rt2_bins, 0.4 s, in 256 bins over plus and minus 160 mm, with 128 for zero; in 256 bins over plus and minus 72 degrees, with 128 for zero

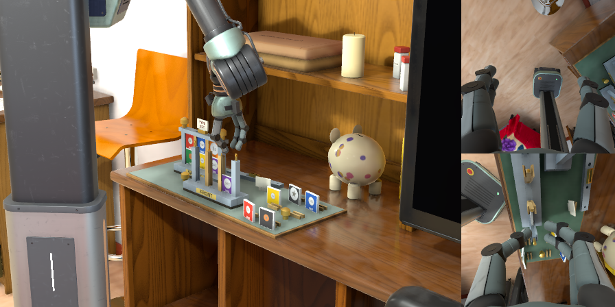R 305 -355 170, 9 -9 -99, 70 -70 12, 19, tips 0 -19 145, 12 18 146, -12 17 146. L 598 164 285, 0 0 -100, 0 -100 0, 126, tips 0 75 145, 12 -74 147, -12 -74 147. Base. Camera -1648 -490 741, 95 7 -29, 7 -100 0

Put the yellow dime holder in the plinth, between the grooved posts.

0 132 83 112 130 130 127 210 128 128 128 128 128 128 128 128 128 128 128 128 128 128 128 0 128 128 128 128 128 128 128 128 128 128 128 128
